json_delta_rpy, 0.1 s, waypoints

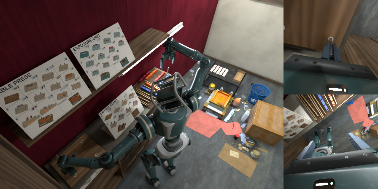R 372 -237 498, 0 0 -100, 0 -100 0, 110. L 157 773 89, 0 0 -100, -94 -34 0, 9. Base. Camera -503 579 1430, 57 -36 -74, -55 -84 -1

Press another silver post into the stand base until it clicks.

{"right": {"position": {"x": 0.1, "y": -1.4, "z": 0.1}, "rotation": {"roll": 0.1, "pitch": 0.0, "yaw": 0.0}}, "left": {"position": {"x": 0.4, "y": -1.4, "z": 3.0}, "rotation": {"roll": 0.1, "pitch": 0.1, "yaw": 0.4}, "grip": 0.00}, "base": {"forward": -0.1, "left": 0.3, "turn_left": 0.0}}
